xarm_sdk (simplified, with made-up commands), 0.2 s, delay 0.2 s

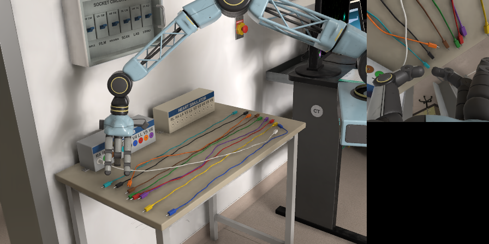R 893 215 78, 7 20 -98, -41 90 16, 15, tips 0 -20 157, 30 123 159, 0 18 160, -30 124 157. Base. Camera 259 1490 799, 27 -88 -38, -96 -27 -6
arm.set_servo_cartesian([892.9, 215.3, 78.2, 170.8, 8.6, -157.2])
arm.set_gripper_position(86)
arm.move_thumb(0.0, -20.2, 157.4)
arm.move_index(30.3, 122.9, 158.7)
arm.move_middle(0.0, 18.5, 160.0)
arm.move_ring(-30.3, 124.3, 156.9)
base.move(0.0, 0.0, 0.0)

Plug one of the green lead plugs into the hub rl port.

arm.set_servo_cartesian([842.1, 264.4, 73.9, 175.7, 6.0, -126.8])
arm.set_gripper_position(85)
arm.move_thumb(0.0, -19.8, 157.4)
arm.move_index(30.3, 125.0, 157.3)
arm.move_middle(0.0, 18.2, 160.1)
arm.move_ring(-30.3, 124.6, 156.5)
base.move(-0.1, 0.0, 0.0)
